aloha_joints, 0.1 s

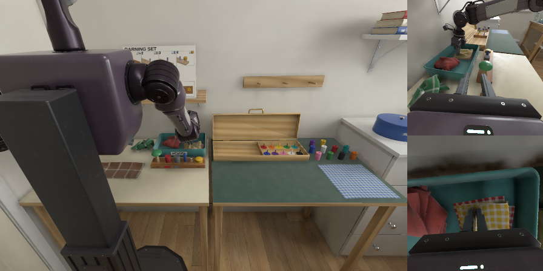R joints 31 9 -9 50 -28 -65 31, 630 -228 824, 21 0 -98, 1 -100 0, 7. L joints 8 47 -34 95 -44 22 15, 432 84 949, 20 -92 -34, -98 -19 -7, 27. Torso joints 859. Base. Camera -472 -367 1482, 88 4 -48, 3 -100 -2
[0.133, 0.829, -0.592, 1.656, -0.776, 0.388, 0.267, 0.24, 0.548, 0.151, -0.163, 0.869, -0.484, -1.138, 0.545, 0.06, 0.859, 0.000, 0.000, 0.000]

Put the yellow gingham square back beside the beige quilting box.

[0.133, 0.829, -0.592, 1.655, -0.776, 0.388, 0.267, 0.24, 0.549, 0.151, -0.164, 0.869, -0.483, -1.138, 0.545, 0.10, 0.859, 0.000, 0.000, 0.000]
